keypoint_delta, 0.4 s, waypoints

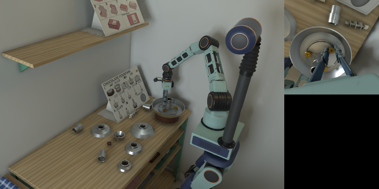R 229 1014 1681, 0 100 0, -4 0 100, 23. Base. Camera 1897, 3 50 87, 100 -6 0

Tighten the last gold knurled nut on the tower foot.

R501500499473500525527500478 B500500500
